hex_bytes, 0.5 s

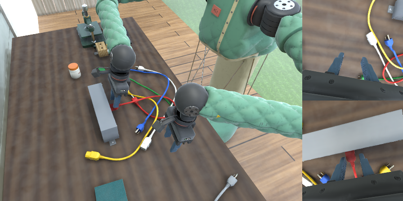R -141 639 574, -24 97 -9, -38 0 93, 35. L 73 607 366, -18 98 -1, -28 -4 96, 46. Camera 712, 1 74 67, 100 -1 0

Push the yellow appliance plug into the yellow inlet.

73BCA369E7FF800802956D8998698D75B978A8C944
